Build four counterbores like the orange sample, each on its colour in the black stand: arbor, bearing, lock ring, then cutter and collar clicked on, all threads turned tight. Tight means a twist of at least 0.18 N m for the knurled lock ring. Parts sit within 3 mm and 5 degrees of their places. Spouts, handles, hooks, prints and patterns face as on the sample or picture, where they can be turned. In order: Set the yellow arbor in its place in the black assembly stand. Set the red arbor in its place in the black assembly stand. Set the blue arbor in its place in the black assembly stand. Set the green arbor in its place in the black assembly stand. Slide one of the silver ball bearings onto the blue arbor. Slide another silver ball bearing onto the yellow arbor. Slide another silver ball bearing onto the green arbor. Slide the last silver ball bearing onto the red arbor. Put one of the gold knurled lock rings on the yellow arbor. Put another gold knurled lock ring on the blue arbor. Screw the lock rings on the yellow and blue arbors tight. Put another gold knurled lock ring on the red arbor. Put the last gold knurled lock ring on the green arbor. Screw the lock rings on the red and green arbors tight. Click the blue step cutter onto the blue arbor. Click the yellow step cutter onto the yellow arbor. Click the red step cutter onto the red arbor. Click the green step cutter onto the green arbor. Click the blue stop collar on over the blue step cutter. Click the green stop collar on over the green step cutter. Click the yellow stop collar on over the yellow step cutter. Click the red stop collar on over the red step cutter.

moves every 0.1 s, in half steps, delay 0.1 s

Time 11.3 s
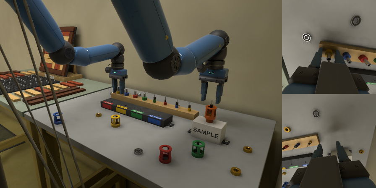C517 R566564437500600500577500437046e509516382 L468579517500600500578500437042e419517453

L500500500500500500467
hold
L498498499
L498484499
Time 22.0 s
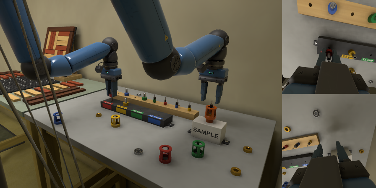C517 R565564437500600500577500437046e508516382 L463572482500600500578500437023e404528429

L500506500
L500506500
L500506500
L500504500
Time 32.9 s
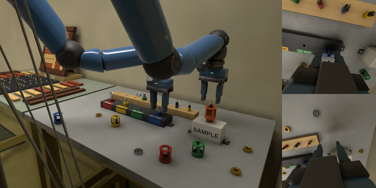C517 R566564437500600500577500437046e508516382 L515573440500600500578500437042e436517425

L483446564
L478466587
L474488601
L474502603
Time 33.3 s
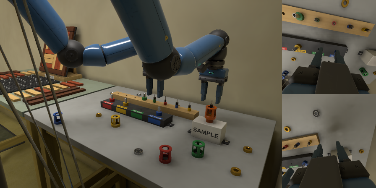C517 R565564437500600500577500437046e508516382 L511562456500600500578500437042e436517430

L474510603
L474510601
L475512591
L479514577
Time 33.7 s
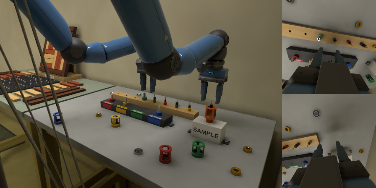C517 R565564437500600500577500437046e508516382 L506564476500600499578500437042e435515440

L487516552
L492518527
L497514510
hold
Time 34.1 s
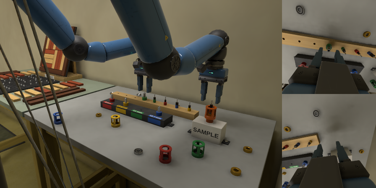C517 R565564437500600500577500437046e508516382 L502568488500600499578500437042e435513445

hold
hold
R504506514505500497500 L501514498
R512512529508500494500 L501530498
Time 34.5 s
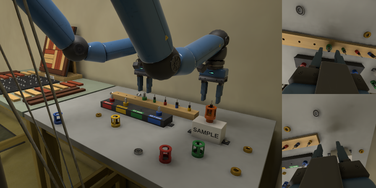C517 R565564437500600500577500437046e508516382 L502569488500600500578500437042e435513445

R520520546511500491500 L501534498
R526528560516500488500 L500528500
R531534570519500485500 L500522500
R534534575520500483500 L498516499
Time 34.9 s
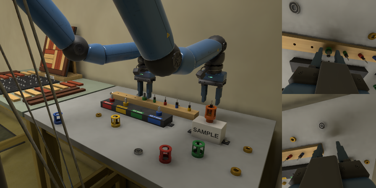C517 R571570448508599510578501437046e510515385 L502576488500600500578500437042e435513445

R528532567520500483500 L500510500
R523530555517500484500 L500506500500500500460
R514526536514500487500 L500502500500500500460
R508520517511500493500 L498500499500500500460
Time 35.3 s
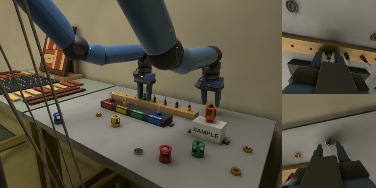C517 R576577462519595523578500437046e512511390 L502579488500600500578500437042e435513445

R503512505506500495500
L501500498500500500471
hold
L500500500
